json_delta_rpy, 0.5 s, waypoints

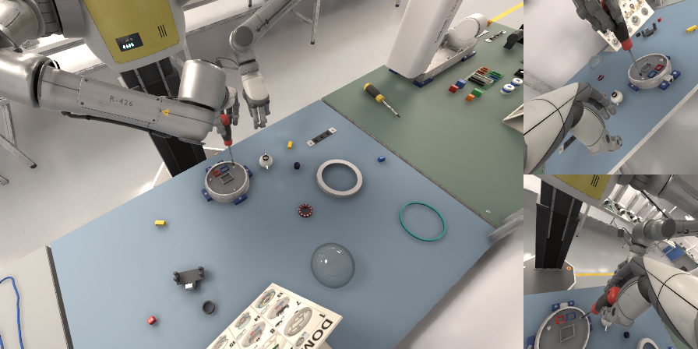R 517 43 215, -1 1 -100, -75 66 1, 26, tips 15 28 133, 25 69 135, 7 71 135, -11 65 132. L 432 192 94, 0 0 -100, -98 20 0, 42, tips 14 -22 134, 26 -80 135, 7 -80 135, -11 -44 71. Base. Camera 1014 -154 705, -50 31 -81, 57 82 -4

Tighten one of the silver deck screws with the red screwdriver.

{"right": {"position": {"x": 3.1, "y": 1.9, "z": 0.8}, "rotation": {"roll": -0.7, "pitch": 0.4, "yaw": 64.0}, "grip": 0.11, "thumb": {"thumb_x": -7.0, "thumb_y": 18.1, "thumb_z": -5.6}, "index": {"index_x": -1.8, "index_y": -10.8, "index_z": -2.6}, "middle": {"middle_x": 0.4, "middle_y": -6.6, "middle_z": -2.4}, "ring": {"ring_x": 0.1, "ring_y": 0.9, "ring_z": 0.0}}, "left": {"position": {"x": 0.3, "y": -0.1, "z": -0.2}, "thumb": {"thumb_x": 0.1, "thumb_y": 0.0, "thumb_z": 0.0}, "index": {"index_x": 0.0, "index_y": 0.5, "index_z": -0.1}, "middle": {"middle_x": 0.0, "middle_y": 0.5, "middle_z": -0.1}, "ring": {"ring_x": 0.0, "ring_y": 0.0, "ring_z": 0.1}}, "base": {"forward": 0.0, "left": 0.1, "turn_left": 0.0}}
